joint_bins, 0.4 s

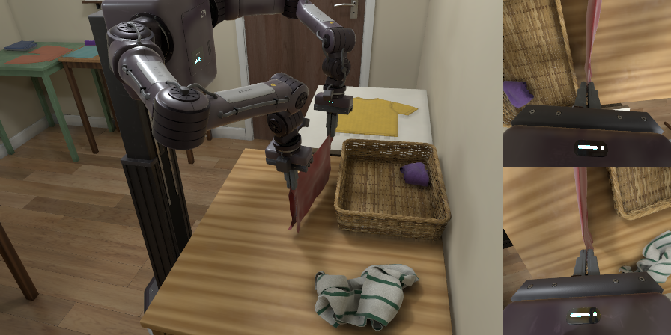R joints 78 47 -95 113 -72 -11 74, 412 -136 185, 3 14 -99, 98 -20 1, 2. L joints 82 44 -98 97 -72 -1 42, 472 162 186, -2 -14 -99, -98 19 -1, 2. Torso joints 824. Base. Camera 620 -1000 820, -29 79 -54, 95 30 -8

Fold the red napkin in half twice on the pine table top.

128 128 128 128 128 128 128 0 128 128 128 128 128 128 128 0 128 128 128 128
